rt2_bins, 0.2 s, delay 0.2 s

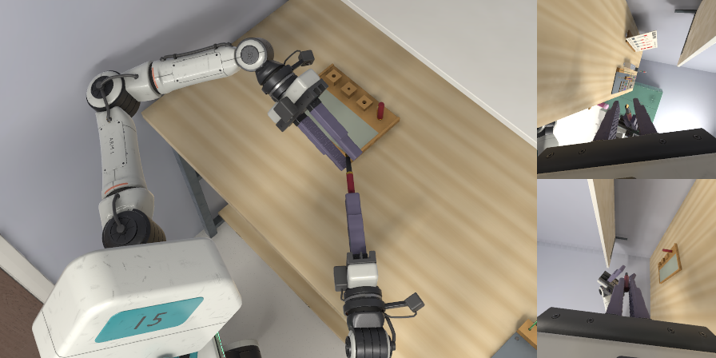R 441 187 254, 24 97 0, 0 0 -100, 12. L 464 278 253, 42 -83 -35, 48 -13 87, 32. Camera 229 -317 1404, 6 46 -89, 96 -28 -8

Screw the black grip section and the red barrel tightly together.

0 128 128 128 128 128 128 255 136 144 112 161 118 129 191
